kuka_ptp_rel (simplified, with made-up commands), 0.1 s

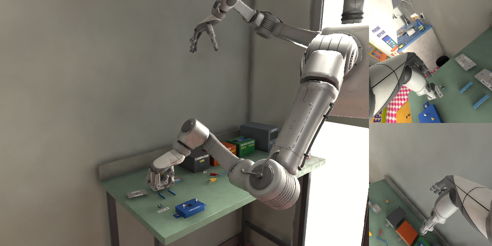R joints 102 39 -56 86 -109 99 -115, 619 10 563, 0 0 -100, 100 0 0, 104, tips 9 -10 133, 25 112 135, 7 113 135, -11 113 131. L joints 7 38 -24 111 -2 -95 92, 543 427 81, 10 -2 -99, -48 -88 -3, 8, tips 17 -33 122, 18 -68 124, 7 -47 80, -11 -43 72. Torso joints 852. Camera -36 1087 522, 57 -79 -23, -82 -58 -2

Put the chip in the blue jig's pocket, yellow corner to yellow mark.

L: PTP_REL {A1 0.39, A2 -1.37, A3 -0.13, A4 -1.81, A5 -1.31, A6 -1.00, A7 2.00}
L: GRIP(8.1)
